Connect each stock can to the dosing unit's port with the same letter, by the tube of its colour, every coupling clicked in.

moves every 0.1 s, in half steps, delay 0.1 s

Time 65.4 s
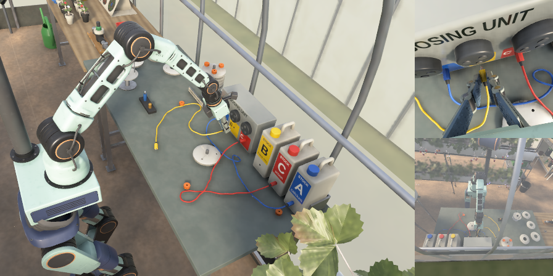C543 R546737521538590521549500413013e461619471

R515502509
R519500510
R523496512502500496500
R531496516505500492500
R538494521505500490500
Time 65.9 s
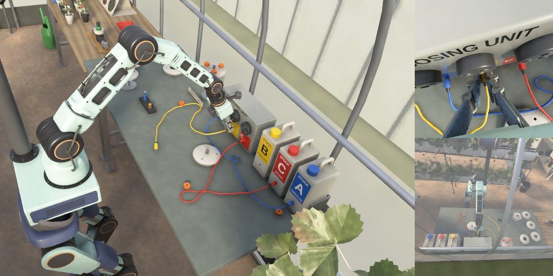C543 R550737523538590521549500413013e464622472

R538494521
hold
R531494516
hold
R529494516
R515496507504500494500
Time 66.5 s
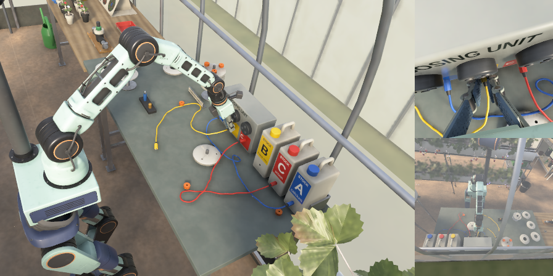C543 R551737524538590521549500413013e465623473

R500500500502500498500
R498500498
hold
hold
R498500500500500500522
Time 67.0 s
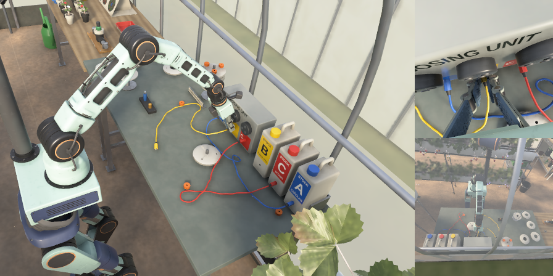C543 R551737524538590522549500413013e464622472

hold
hold
hold
hold
hold
R494490496500504500500
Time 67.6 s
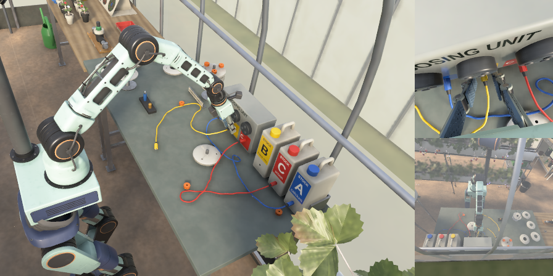C543 R551737524538590522549500413036e464622472

R485474489500512500500
R467460483500522500500
R453452480498532500500
R440456477498542502500
R430466476498552502500
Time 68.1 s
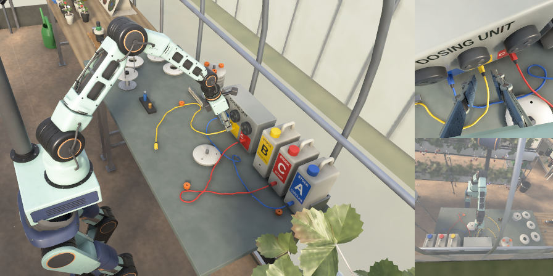C543 R544729521541590516535500406036e453615475

R426478474498558500500
R422484476498560500500
R422488478500560502500
R422492478500558502500
R422496478498558502500
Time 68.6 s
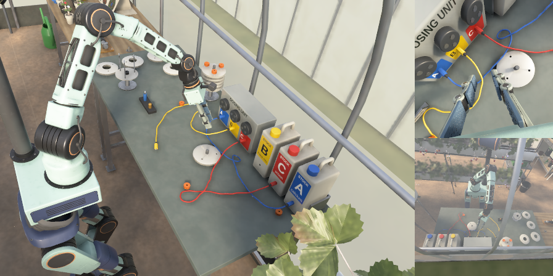C543 R523723514542591494483501402036e430611484

R418498477498560502500
R418500477498560500500
R418502475500558500500
R418504477500558502500
R420508478500558502500
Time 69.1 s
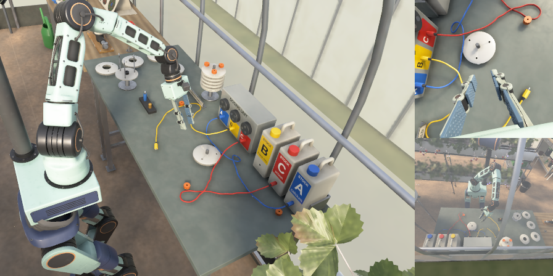C543 R501723508532591473434501425036e414613489

R419512480500560502500e467516517
R421516480500558502500
R429522482500552502500
R441528485500546502500
R459530489502538502500
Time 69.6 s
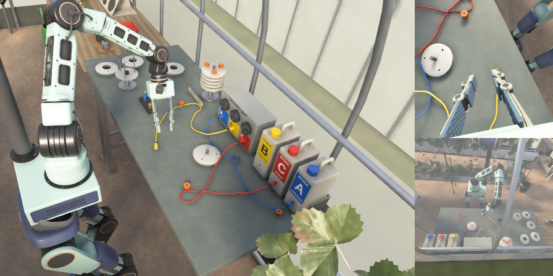C543 R480726502513592462405500470036e406616493

R478526494502524500500
R492518497500512500500
R498508500
hold
hold
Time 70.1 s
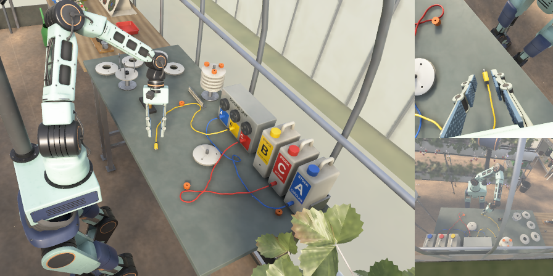C543 R474732501504592460401500490036e405619496

R500532500500502500500
R500560502500504500500
R502562502500504502500
R500550500
R500534498
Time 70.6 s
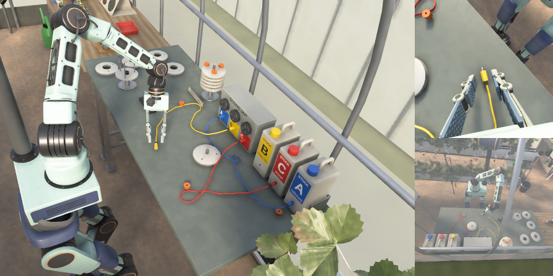C543 R474742501503592460400500492036e408624501

R500518500
R500508500
hold
hold
R500504500500500500490
R500504500500500500490
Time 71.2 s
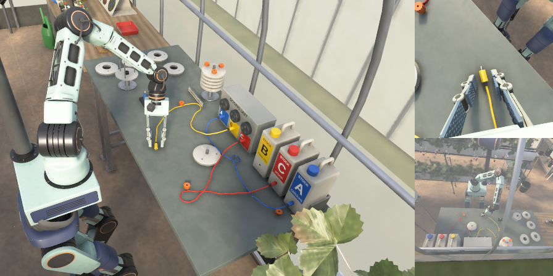C543 R474746501503592460400500492035e409626503

R500504500500500500490
R500504500500500500476
hold
hold
hold
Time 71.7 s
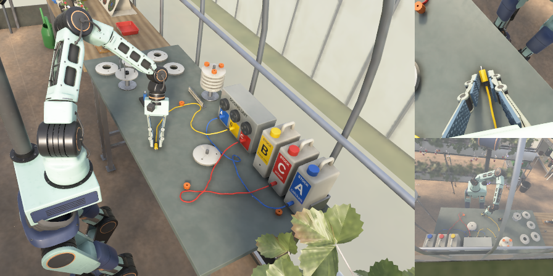C543 R474746501503592460400500492017e409627503

hold
hold
hold
R502488500500496500500
R506466496500490500500
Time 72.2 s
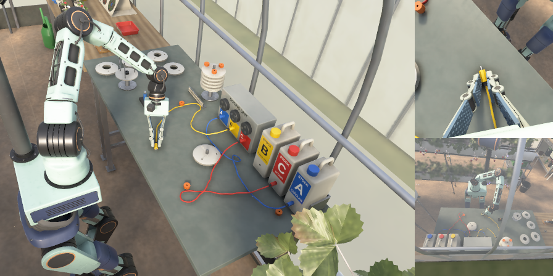C543 R474747501503592460400500492013e409627503

R521444490500480500500
R542430479500470500500
R559432471500460500500
R571444466498452500500
R577456464498448500500
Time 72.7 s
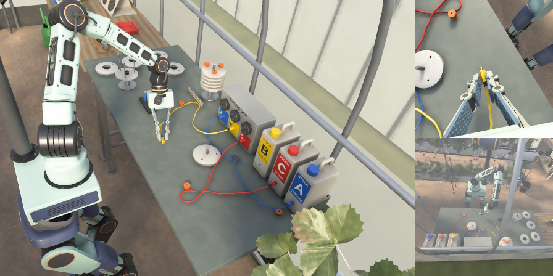C543 R482732497512592463405500469013e409616493

R581464462498446500500
R586470459500446500500
R588476459500446500500
R589482461500444498500
R587488463500446498500
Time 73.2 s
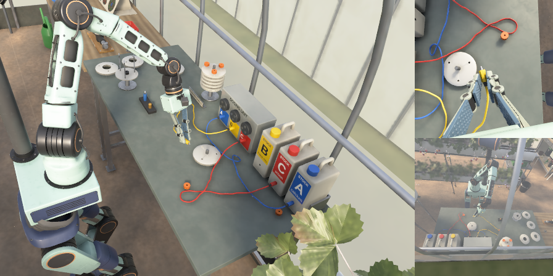C543 R505723486528592473432499427013e418607480

R587494463500446500500
R591496463500444500500
R589500463500446500500
R583504466500448500500e568500451
R585510471502448500500e572508458
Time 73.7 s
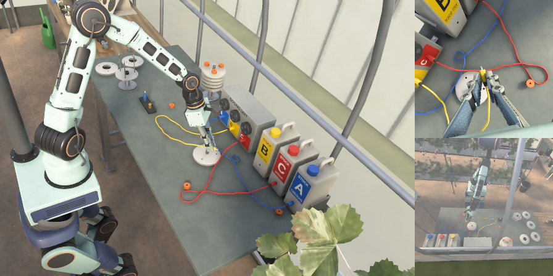C543 R529721475538592491477499403013e435603467

R584516473502448500500e578516458
R586522475500446500500e584522449
R586530479500444500500e591532437
R579538484502450500500
R567542493502460498500
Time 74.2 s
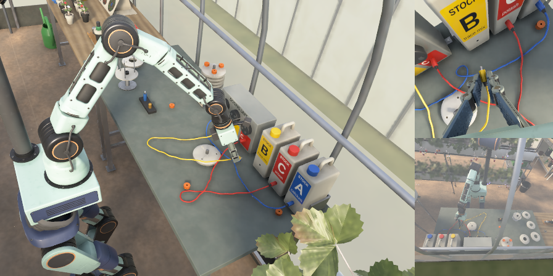C543 R553726468538592509527499404013e457608454

R550540504502472498500
R529532508502482500500
R515522507
R506510504500498500500
hold
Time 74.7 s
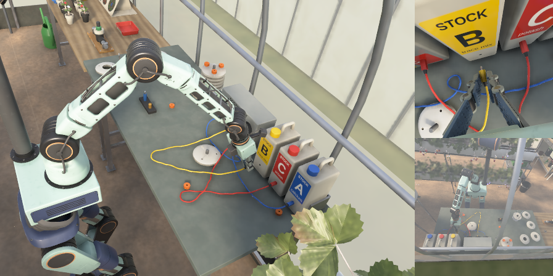C543 R565735468534592519549500413013e472617445

hold
hold
R510506503
R522510504500500498500
R526510506
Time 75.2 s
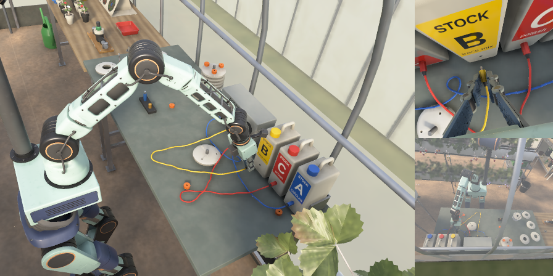C543 R567736468534592519549500413013e473618446

R519504508
R517500507
R517500509
R519500512502500498500
R523498514502500496500
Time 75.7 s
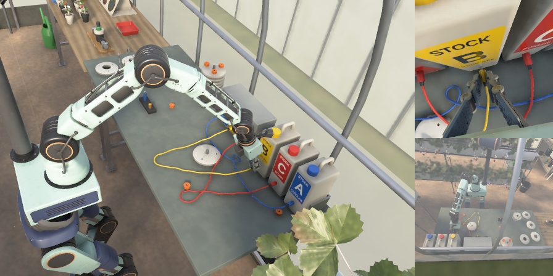C543 R572737470535592519549500413013e476622447

R531496518502500494500
R538494521505500492500
R531494518505500492500
R529494516
R529494516503502490500
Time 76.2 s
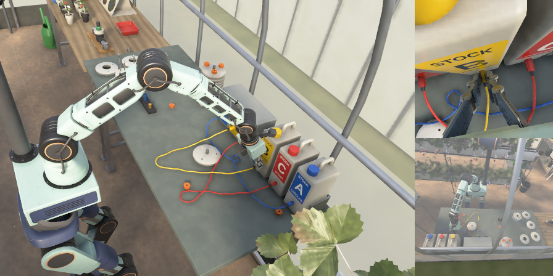C543 R575737471535592520549501413013e479625448

hold
hold
R513498507502500494500
R500500500500500498500
R496500498
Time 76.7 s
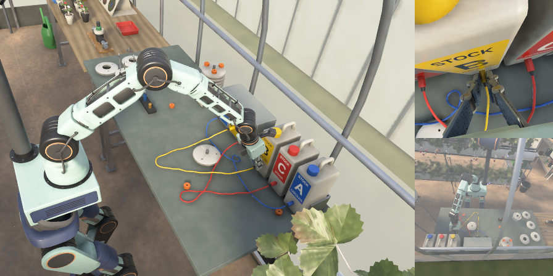C543 R575737471535591520549500413013e478625448

R496500498500500500500
hold
hold
R498500500500500502536
hold
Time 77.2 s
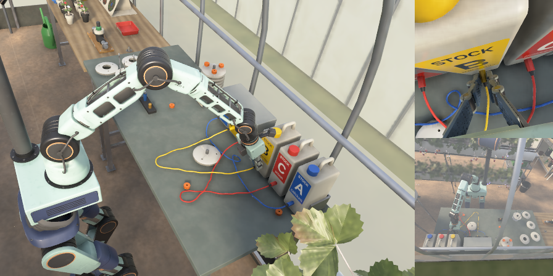C543 R575737471535591520549500413013e478624448

hold
R498500498
hold
R500500500
R498496500
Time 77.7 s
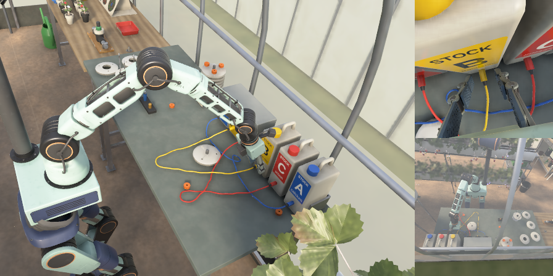C543 R574737471535592520549500413050e478624448

R484478495
R468458493
R445448514500498498500
R427454540500494500500
R423468560500494500500
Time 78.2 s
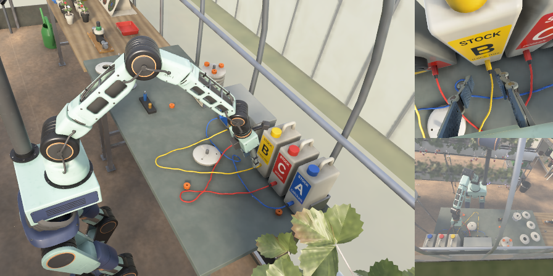C543 R565728473535591520550500413050e470616447

R422480574500494500500
R423490580500494502500
R428492578500494502500
R427494580500494500500
R425494584500492500500
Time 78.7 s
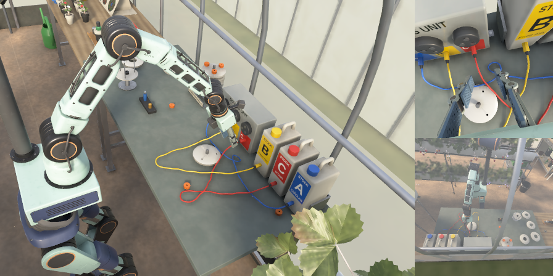C543 R544723493534591522555500416050e456607453

R429498583500492500500
R429498581500494500500
R427498582500494500500
R427498584500494500500
R427502584500492500500
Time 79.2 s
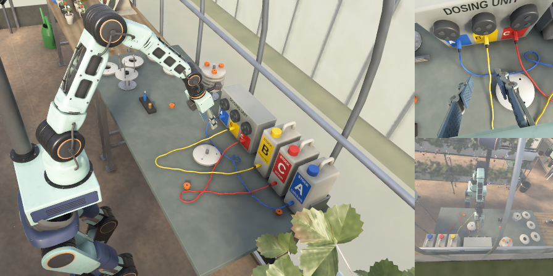C543 R524723516534591524560499420050e444604462

R429502581500492500500
R429504581502494500500
R429504583502494500500e461508541
R429506583500494500500
R427506582500494500500
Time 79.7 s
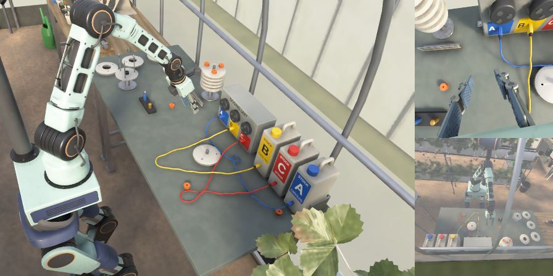C543 R505723539532591527565500424050e433605473

R429510585500492500500
R431514581502492500500
R438520571502494500500
R449522558502496500500
R467522537500496500500
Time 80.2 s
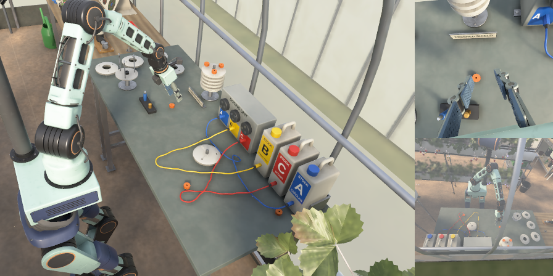C543 R486727560531591529569500428050e424610484

R482522521
R493514509
hold
hold
hold
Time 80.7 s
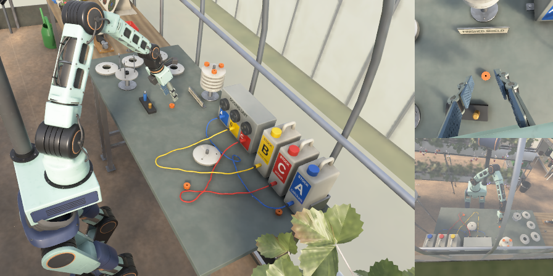C543 R483731565530591529570500429050e422613489

R502532500
R506560502
R506566502
R502548502
R500532500
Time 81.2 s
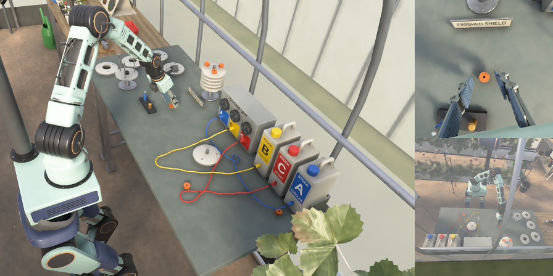C543 R484742565530591529570500429050e425618493

R500518500502500500500
R500510498
hold
hold
hold
R500500500500500500468
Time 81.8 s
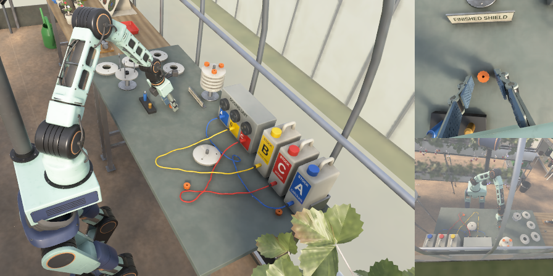C543 R484746565530591530570500429050e426620495

hold
hold
hold
hold
hold
